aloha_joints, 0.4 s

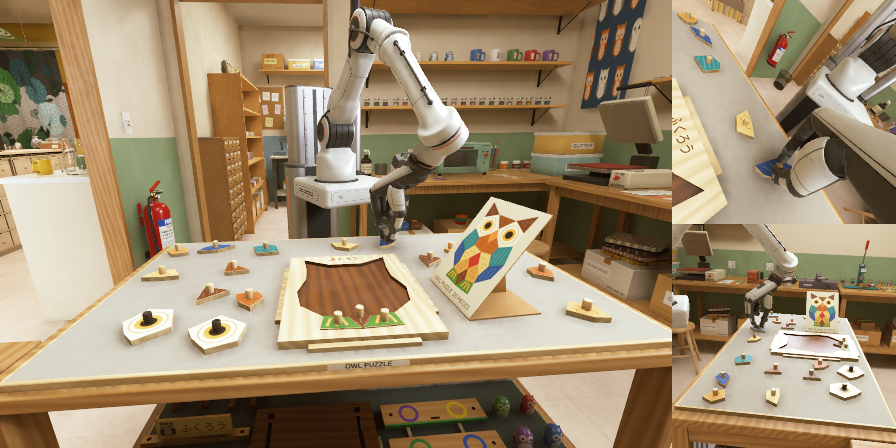R joints 4 36 100 -35 97 143, 476 -72 867, -1 1 -100, -100 -10 1, 0, tips 21 50 177, 23 80 178, 9 62 99, -14 57 89, -30 56 80. Torso joints 545. Base. Camera 1107 -564 1119, -85 45 -27, 48 88 -1
[0.073, 0.631, 1.752, -0.614, 1.694, 2.503, 0.00, 0.021, 0.050, 0.177, 0.023, 0.080, 0.178, 0.009, 0.062, 0.099, -0.014, 0.057, 0.089, -0.030, 0.056, 0.080, 0.545, 0.000, 0.000, 0.000]

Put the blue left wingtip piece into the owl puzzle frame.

[0.087, 0.591, 1.704, -0.750, 1.789, 2.334, 0.00, 0.021, 0.058, 0.175, 0.024, 0.073, 0.176, 0.009, 0.062, 0.093, -0.014, 0.058, 0.084, -0.030, 0.058, 0.075, 0.545, 0.000, 0.000, 0.000]
